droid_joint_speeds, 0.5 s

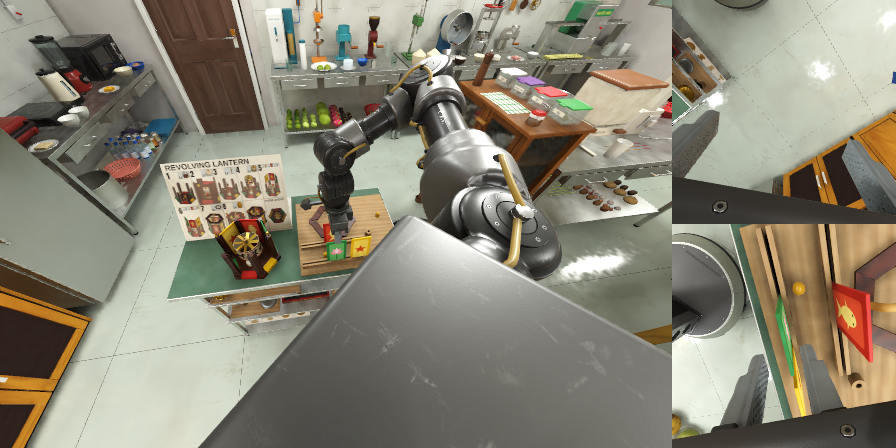R joints 98 59 -124 125 -65 -10 -78, 371 -379 169, -3 2 -100, 77 -64 -4, 30. L joints -31 140 37 100 -76 40 134, 483 409 498, 0 0 -100, 0 100 0, 110. Torso joints 917. Base. Head -49 51. Camera 100 -58 747, 41 -48 -78, -76 -65 0

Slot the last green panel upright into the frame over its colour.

[-0.25, -0.04, 0.01, -0.15, 0.15, -0.14, -0.13, 0.73, 0.00, 0.00, 0.00, 0.01, 0.00, -0.01, 0.01, 0.00, 0.002, 0.000, 0.000, 0.000, 0.00, 0.00]
